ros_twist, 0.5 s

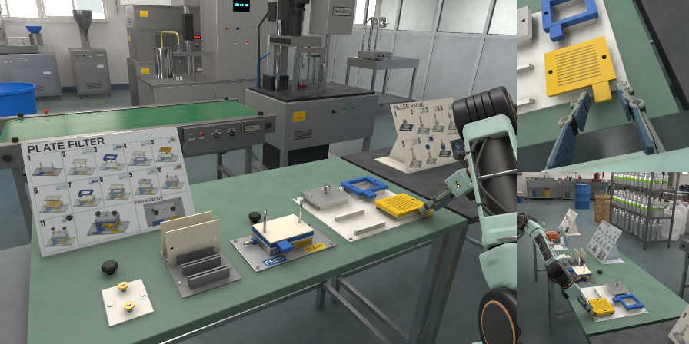R 470 -521 48, 57 -5 -82, -9 -100 0, 50. Base. Camera -54 510 577, 76 -52 -39, -56 -83 2

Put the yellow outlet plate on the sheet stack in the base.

twist: {linear: {x: 0.012, y: -0.001, z: -0.019}, angular: {x: 0.00, y: 0.00, z: 0.00}}
gripper: {position: 0.050}
cmd_vel: {linear: {x: 0.000, y: 0.000}, angular: {z: 0.000}}
